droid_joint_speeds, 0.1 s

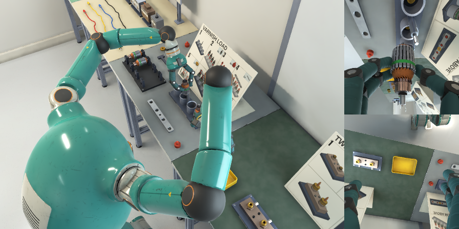R joints 37 136 25 106 -36 103 130, 328 -293 362, 0 0 -100, 0 100 0, 126, tips 0 -75 146, 12 74 147, -12 74 147. L joints 112 60 -67 87 -61 77 35, 548 55 179, -8 -52 -85, 96 -27 7, 30, tips 0 27 145, 12 -22 146, -12 -19 146. Torso joints 385. Base. Camera -135 -647 1144, 42 49 -76, 73 -68 -4

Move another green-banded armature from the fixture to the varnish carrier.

[0.01, 0.00, 0.00, 0.00, 0.00, 0.00, 0.01, 0.00, 0.000, 0.000, 0.000, 0.000, 0.000, 0.000, 0.000, 0.000, 0.000, -0.22, -0.21, -0.06, -0.27, -0.02, -0.17, -0.09, 0.88, 0.000, 0.000, 0.000, 0.000, 0.000, 0.000, 0.000, 0.000, 0.000, 0.000, 0.000, 0.000, 0.00]
